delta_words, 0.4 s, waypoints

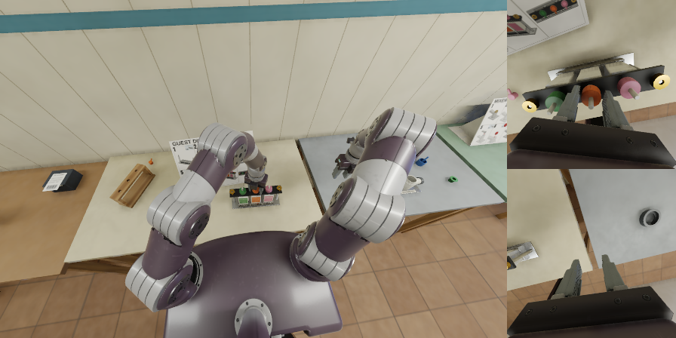R 391 646 411, -1 100 0, 100 1 3, 38. L 11 731 383, 0 100 0, 95 0 -30, 42. Base. Camera 1714, 0 82 57, 100 0 0

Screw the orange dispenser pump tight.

R right 0 L away 1 ccw 31 B500500500
